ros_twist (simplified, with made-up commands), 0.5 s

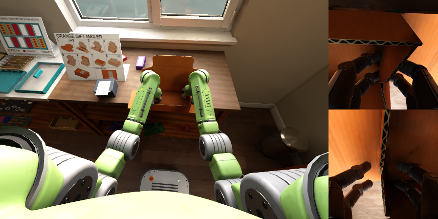R 617 -121 29, 33 1 -94, -3 100 0, 39, tips 18 -27 146, 18 28 146, -18 28 146, -18 -28 146. L 582 104 22, 27 0 -96, -2 100 0, 0, tips 18 5 146, 18 -8 146, -18 -6 146, -18 9 146. Base. Head 4 59. Camera 95 5 699, 52 4 -86, 8 -100 0

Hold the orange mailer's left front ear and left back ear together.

right_twist: {linear: {x: 0.001, y: 0.000, z: 0.004}, angular: {x: 0.00, y: -0.01, z: -0.02}}
right_gripper: {position: 0.040}
right_thumb: {thumb_x: 0.000, thumb_y: 0.000, thumb_z: 0.000}
right_index: {index_x: 0.000, index_y: 0.000, index_z: 0.000}
right_middle: {middle_x: 0.000, middle_y: 0.000, middle_z: 0.000}
right_ring: {ring_x: 0.000, ring_y: 0.000, ring_z: 0.000}
left_twist: {linear: {x: -0.003, y: 0.000, z: 0.004}, angular: {x: 0.01, y: -0.27, z: -0.01}}
left_gripper: {position: 0.000}
left_thumb: {thumb_x: 0.000, thumb_y: 0.000, thumb_z: 0.000}
left_index: {index_x: 0.000, index_y: 0.000, index_z: 0.000}
left_middle: {middle_x: 0.000, middle_y: 0.000, middle_z: 0.000}
left_ring: {ring_x: 0.000, ring_y: 0.000, ring_z: 0.000}
cmd_vel: {linear: {x: 0.000, y: 0.000}, angular: {z: 0.000}}
head: {pan: 0.00, tilt: 0.00}
